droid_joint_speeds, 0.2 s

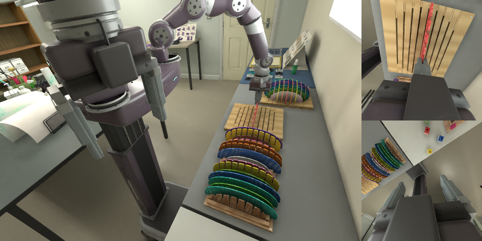R joints 36 -3 9 120 0 55 -10, 290 -352 477, 0 0 -100, -43 -90 0, 94. L joints 24 61 21 74 -2 23 64, 466 373 126, 1 2 -100, 100 -6 0, 2. Torso joints 944. Base. Camera 451 -490 613, -39 72 -58, 91 39 -13

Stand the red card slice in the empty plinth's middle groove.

[0.00, 0.00, 0.00, 0.00, 0.00, 0.00, 0.00, 0.00, -0.01, 0.08, 0.01, -0.06, 0.00, -0.03, 0.01, 1.00, 0.000, 0.000, 0.000, 0.00]
